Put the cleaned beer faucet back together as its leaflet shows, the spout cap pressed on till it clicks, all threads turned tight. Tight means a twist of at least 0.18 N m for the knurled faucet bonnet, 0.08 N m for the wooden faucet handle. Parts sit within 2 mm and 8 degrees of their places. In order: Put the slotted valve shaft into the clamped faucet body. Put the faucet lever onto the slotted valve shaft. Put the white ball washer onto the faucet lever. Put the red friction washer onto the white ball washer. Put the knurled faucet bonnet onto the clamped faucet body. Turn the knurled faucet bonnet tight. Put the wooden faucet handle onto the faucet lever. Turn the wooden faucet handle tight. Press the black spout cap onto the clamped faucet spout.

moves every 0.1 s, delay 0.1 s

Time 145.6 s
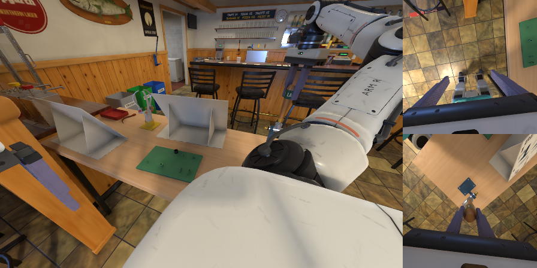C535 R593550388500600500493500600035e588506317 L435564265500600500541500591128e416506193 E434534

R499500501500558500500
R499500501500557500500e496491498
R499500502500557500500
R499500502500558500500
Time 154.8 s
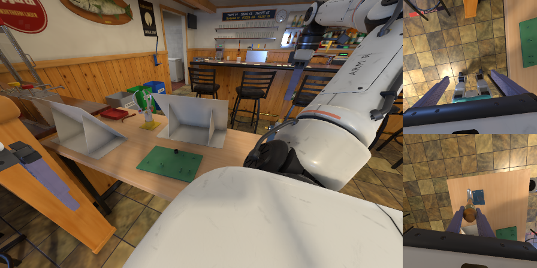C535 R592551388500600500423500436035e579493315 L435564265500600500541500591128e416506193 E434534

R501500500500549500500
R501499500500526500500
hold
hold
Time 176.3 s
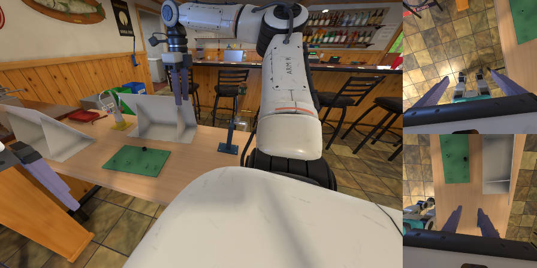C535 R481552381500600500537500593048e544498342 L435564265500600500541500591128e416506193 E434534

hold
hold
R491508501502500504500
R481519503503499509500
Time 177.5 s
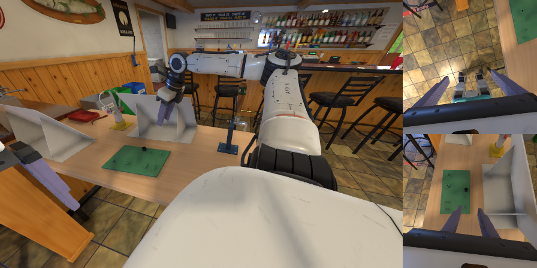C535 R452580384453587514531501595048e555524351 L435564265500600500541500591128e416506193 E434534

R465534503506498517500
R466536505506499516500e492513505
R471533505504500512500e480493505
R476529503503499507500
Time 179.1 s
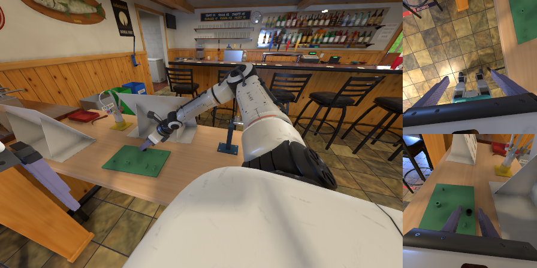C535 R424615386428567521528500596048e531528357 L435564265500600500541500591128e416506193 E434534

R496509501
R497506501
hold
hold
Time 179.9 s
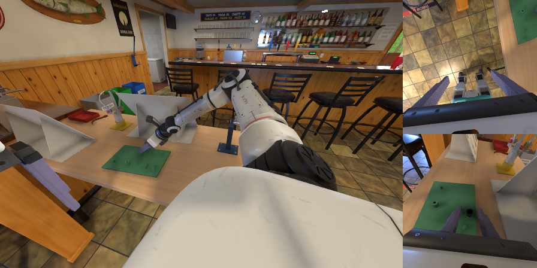C535 R422619387428567521528500596048e530531357 L435564265500600500541500591128e416506193 E434534

R500500500500500500460
R500500500500500500460
hold
R500500500500500500460
R500500500500500500479
hold
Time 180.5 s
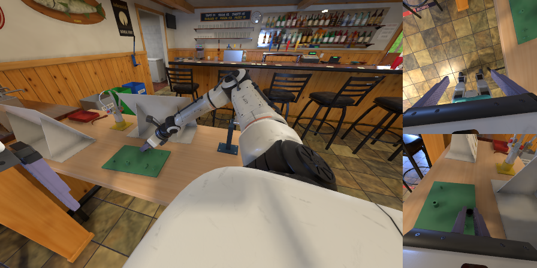C535 R422619387428567521528500596020e530531357 L435564265500600500541500591128e416506193 E434534

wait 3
R500489500
R503478500
R513476498
R522481496
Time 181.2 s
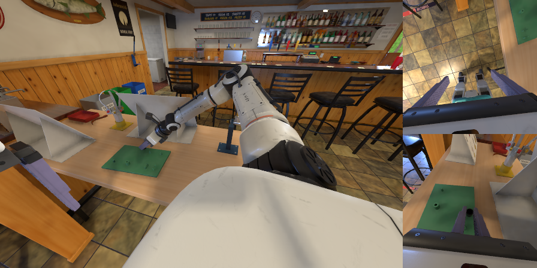C535 R423612387428566521528500596020e533524356 L435564265500600500541500591128e416506193 E434534

R523490495
R519498496
R517500497
R517500496e528519497
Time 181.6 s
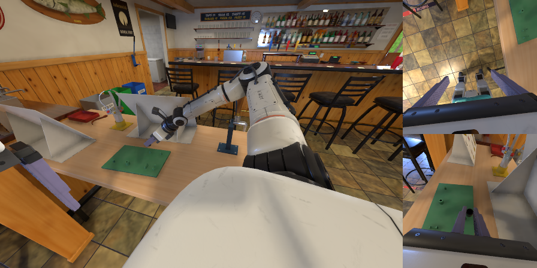C535 R433609385428567521528500596020e546527355 L435564265500600500541500591128e416506193 E434534

R517500496e526518496
R517500496e519505495
R520499494e511479493
R526499495e504463491
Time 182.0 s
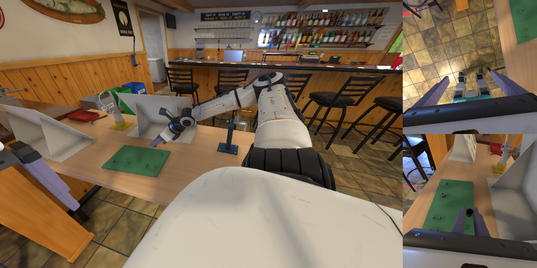C535 R440608383428566521528500596020e554528352 L435564265500600500541500591128e416506193 E434534

R531499495e505464489
R536500494e512471486
R544500492
R551500490
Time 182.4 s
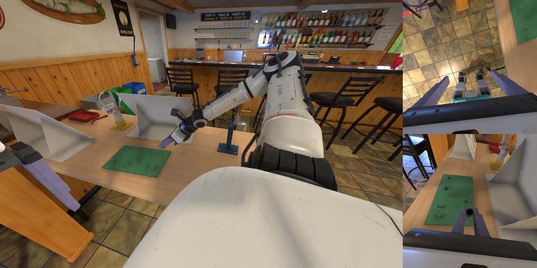C535 R455608380428566521528500596020e561515346 L435564265500600500541500591128e416506193 E434534

R553499490
R553500491
R553501493
R554501495
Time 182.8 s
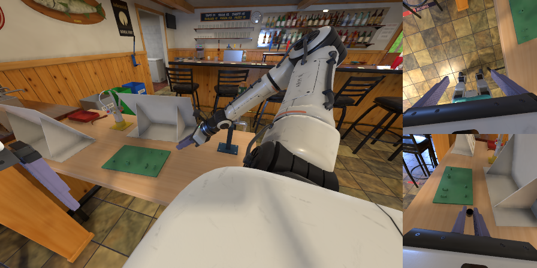C535 R478607376428566521528500596020e568503336 L435564265500600500541500591128e416506193 E434534

R554500497
R554500498
R554501500
R553501501
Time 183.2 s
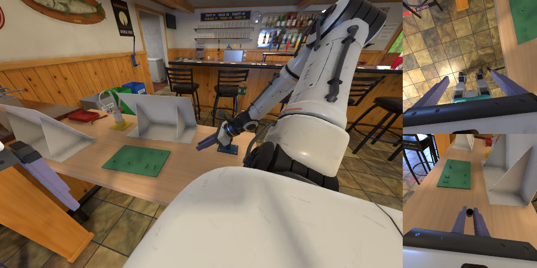C535 R503607375428566521528500596020e568495329 L435564265500600500541500591128e416506193 E434534

R553501500e496495499
R553500500
R553500501
R552500502
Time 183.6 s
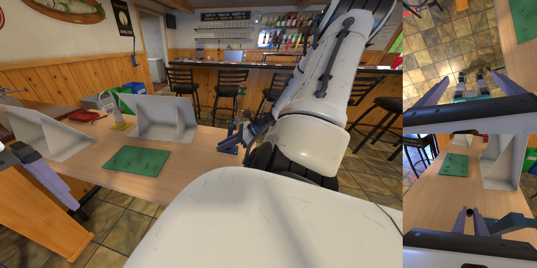C535 R527607375428567521528500596020e568495329 L435564265500600500541500591128e416506193 E434534

R552501506
R550501512
R548500520
R543500527
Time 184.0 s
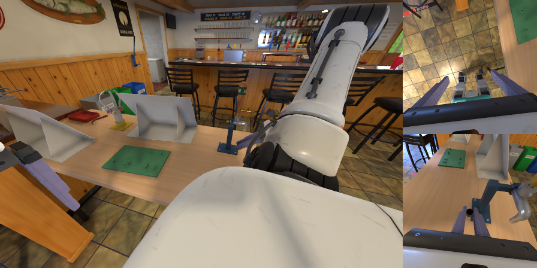C535 R550607379428567520527500596020e571502332 L435564265500600500541500591128e416506193 E434534

R534500533
R521500536
R504500535
R492500530
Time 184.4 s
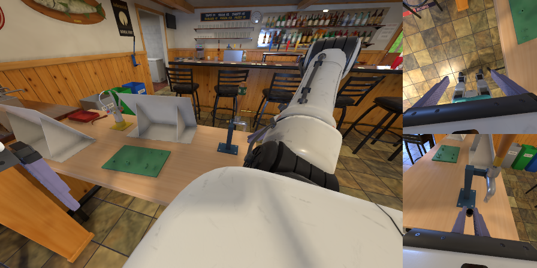C535 R562607393428567519527501596020e572514338 L435564265500600500541500591128e416506193 E434534

R486500524
R488500516
R494500507
hold
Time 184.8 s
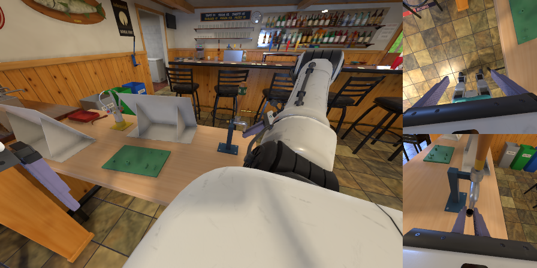C535 R558607402429567520527500596020e571516340 L435564265500600500541500591128e416506193 E434534

hold
hold
R499494500
R497489500
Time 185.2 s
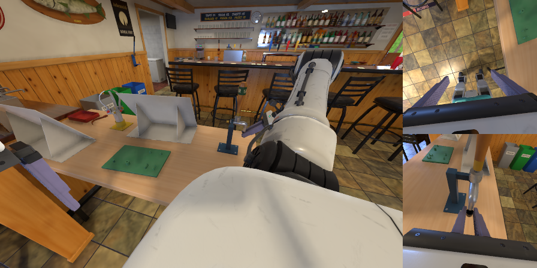C535 R557607402428567520528500596020e571515340 L435564265500600500541500591128e416506193 E434534

R498489500
R499491500
R500493500
R500495500
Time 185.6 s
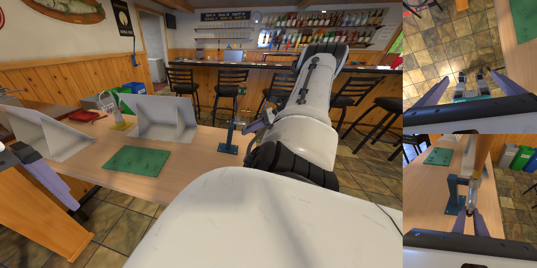C535 R557602402429567521528500596020e571512339 L435564265500600500541500591128e416506193 E434534

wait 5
R499500500
hold
hold
R499497500
R499495500
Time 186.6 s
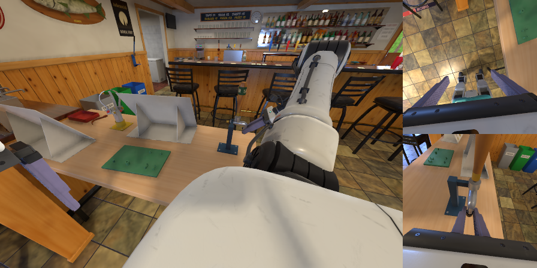C535 R557601402429567521528500596020e570511339 L435564265500600500541500591128e416506193 E434534

R499493500
R499493500
R499494500
R499494500
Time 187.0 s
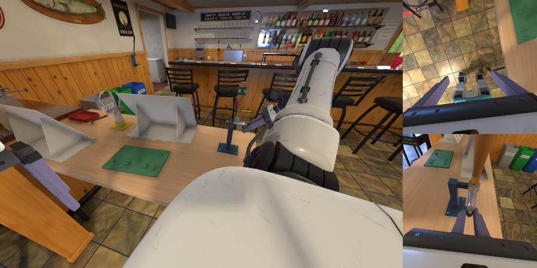C535 R557599402429567520528500596020e570510338 L435564265500600500541500591128e416506193 E434534

R499492500
R499491500
R499489500
R498488500
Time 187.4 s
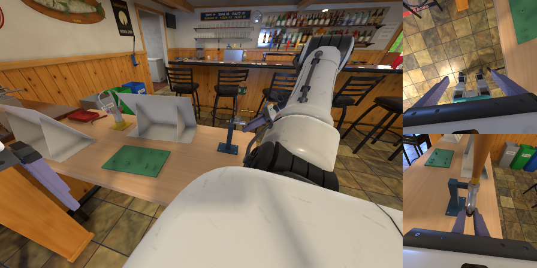C535 R557599402429568520528501596020e570509337 L435564265500600500541500591128e416506193 E434534

hold
hold
R498490500
R498493500
R498496500
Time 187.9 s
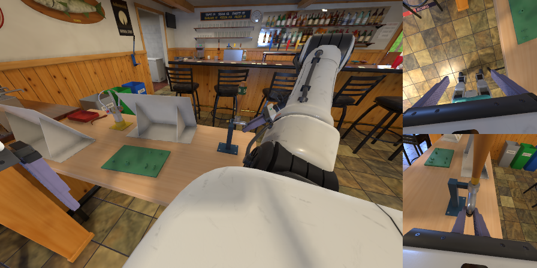C535 R557599402430568520528501596020e569509337 L435564265500600500541500591128e416506193 E434534

R498499500
R498502500
R498504500
R498505500
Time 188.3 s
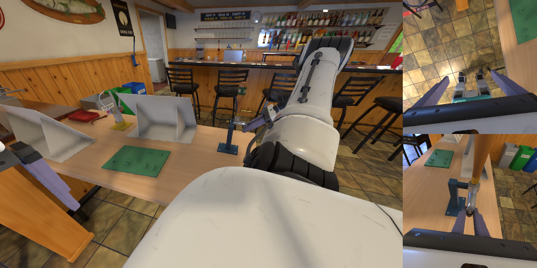C535 R557599402429567520528500596020e570510338 L435564265500600500541500591128e416506193 E434534

hold
hold
R500501501 L500499501
hold
hold
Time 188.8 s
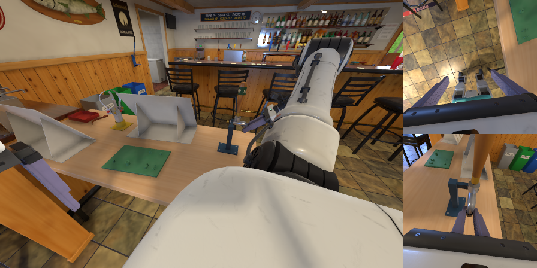C535 R557599402429567520527500596020e570510338 L435564265500600500541500591128e416506193 E434534

L500499500
R500500500500500500500 L500498500
hold
L499500500
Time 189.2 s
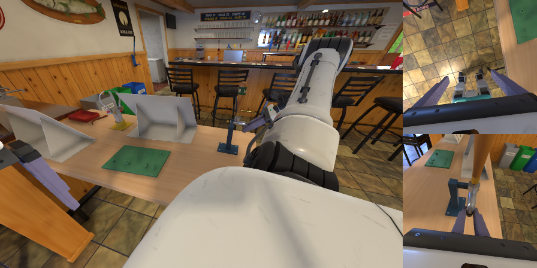C535 R557599402429567520527500596020e570510338 L435563265500600500541500591128e416506193 E434534

hold
R500500500500500500524
L500500500
hold
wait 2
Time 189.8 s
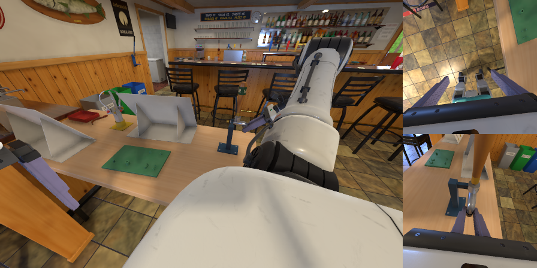C535 R557599402429567520527500596041e570510338 L435563265500600500541500591128e416506193 E434534

hold
R502500499
R509496497501501500500
R517491495
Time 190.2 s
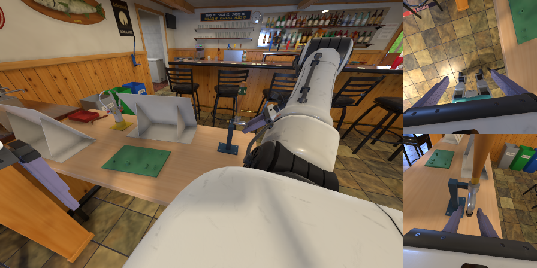C535 R558599402429567520527500596044e571510338 L435563265500600500541500591128e416506193 E434534

R525485492
R528481491
R524483493
R516489496
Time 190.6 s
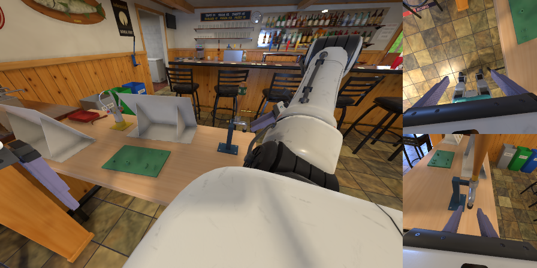C535 R569592399429567521528499596044e574509335 L435563265500600500541500591128e416506193 E434534

R508495498
hold
hold
hold
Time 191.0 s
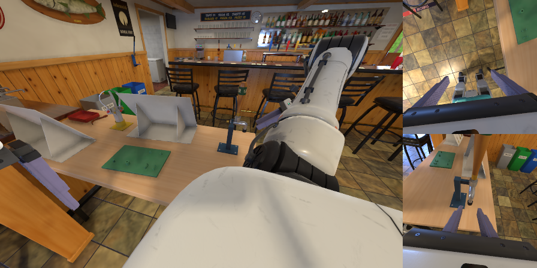C535 R572590398429567521528499596044e574509335 L435563265500600500541500591128e416506193 E434534

hold
hold
hold
hold
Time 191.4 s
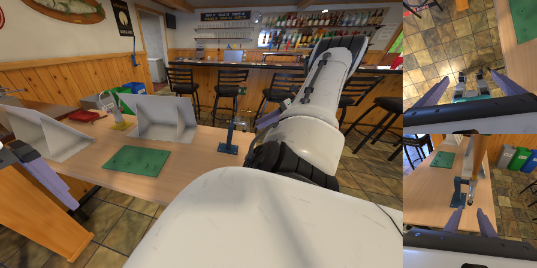C535 R572590398429567521528499596044e574509335 L435563265500600500541500591128e416506193 E434534

hold
hold
hold
hold
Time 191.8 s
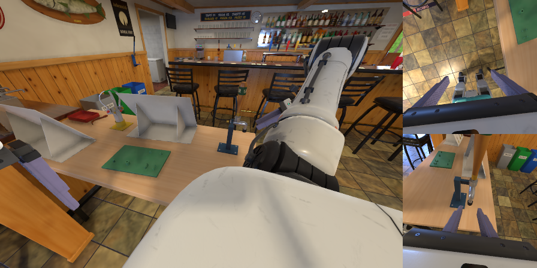C535 R572590398429567521528500596044e574509335 L435563265500600500541500591128e416506193 E434534

done
